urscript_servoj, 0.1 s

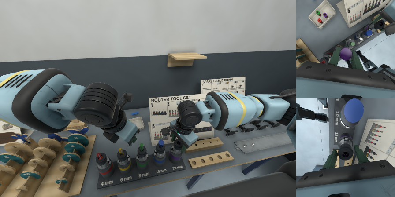R joints 102 51 -104 129 85 -80 148, 333 -204 149, 0 0 -100, 94 35 0, 54. L joints 115 25 -92 126 89 -76 57, 332 14 275, 23 -21 -95, -72 -70 -2, 33. Torso joints 513. Base. Head -10 36. Camera 104 -16 605, 80 -15 -58, -18 -98 0
servoj([1.7825, 0.8960, -1.8111, 2.2507, 1.4782, -1.3934, 2.5753]) # right
rq_move(131) # right
servoj([1.9991, 0.4342, -1.6081, 2.2024, 1.5481, -1.3244, 0.9971]) # left
rq_move(179) # left
set_torso([0.513])
set_base([0.000, 0.000, 0.0000])
set_head([-0.1794, 0.6196])

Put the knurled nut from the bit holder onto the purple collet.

servoj([1.8110, 0.8937, -1.8363, 2.2524, 1.4880, -1.3784, 2.1053]) # right
servoj([2.0038, 0.4343, -1.6045, 2.2043, 1.5506, -1.3270, 0.9990]) # left
rq_move(254) # left
set_torso([0.512])
set_base([0.000, 0.000, 0.0001])
